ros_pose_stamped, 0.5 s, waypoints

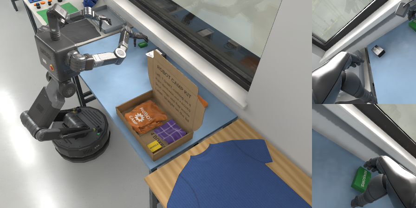R 733 -57 34, 19 -1 -98, 95 -24 18, 92, tips 15 -7 124, 21 100 125, 4 100 125, -12 101 122, -28 99 105. L 581 223 131, 15 0 -99, -99 1 -15, 96, tips 15 9 124, 22 -103 125, 4 -103 126, -12 -104 122, -28 -102 104. Base. Camera -561 -1556 1385, 48 48 -74, 71 -70 1
right_pose: {position: {x: 0.7327, y: -0.0568, z: 0.0337}, orientation: {x: 0.785, y: 0.612, z: 0.071, w: 0.061}}
right_gripper: {position: 0.0920}
right_thumb: {thumb_x: 0.0153, thumb_y: -0.0070, thumb_z: 0.1243}
right_index: {index_x: 0.0206, index_y: 0.1002, index_z: 0.1254}
right_middle: {middle_x: 0.0042, middle_y: 0.1000, middle_z: 0.1251}
right_ring: {ring_x: -0.0123, ring_y: 0.1008, ring_z: 0.1220}
right_little: {little_x: -0.0276, little_y: 0.0987, little_z: 0.1053}
left_pose: {position: {x: 0.5812, y: 0.2228, z: 0.1309}, orientation: {x: -0.701, y: 0.709, z: -0.054, w: 0.052}}
left_gripper: {position: 0.0960}
left_thumb: {thumb_x: 0.0146, thumb_y: 0.0090, thumb_z: 0.1240}
left_index: {index_x: 0.0215, index_y: -0.1026, index_z: 0.1253}
left_middle: {middle_x: 0.0039, middle_y: -0.1027, middle_z: 0.1256}
left_ring: {ring_x: -0.0125, ring_y: -0.1035, ring_z: 0.1218}
left_little: {little_x: -0.0276, little_y: -0.1019, little_z: 0.1036}
base: {forward: 0.0000, left: 0.0000, turn_left: 0.000}

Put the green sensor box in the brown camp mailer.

right_pose: {position: {x: 0.7546, y: -0.0624, z: 0.0195}, orientation: {x: 0.788, y: 0.614, z: 0.044, w: 0.016}}
right_gripper: {position: 0.0895}
right_thumb: {thumb_x: 0.0154, thumb_y: -0.0060, thumb_z: 0.1243}
right_index: {index_x: 0.0206, index_y: 0.0992, index_z: 0.1254}
right_middle: {middle_x: 0.0042, middle_y: 0.0993, middle_z: 0.1251}
right_ring: {ring_x: -0.0123, ring_y: 0.1002, ring_z: 0.1219}
right_little: {little_x: -0.0277, little_y: 0.0997, little_z: 0.1052}
left_pose: {position: {x: 0.5811, y: 0.2228, z: 0.1309}, orientation: {x: -0.701, y: 0.709, z: -0.054, w: 0.051}}
left_thumb: {thumb_x: 0.0147, thumb_y: 0.0091, thumb_z: 0.1243}
left_index: {index_x: 0.0215, index_y: -0.1025, index_z: 0.1254}
left_middle: {middle_x: 0.0039, middle_y: -0.1023, middle_z: 0.1255}
left_ring: {ring_x: -0.0124, ring_y: -0.1029, ring_z: 0.1218}
left_little: {little_x: -0.0278, little_y: -0.1011, little_z: 0.1044}
base: {forward: 0.0000, left: -0.0001, turn_left: 0.000}
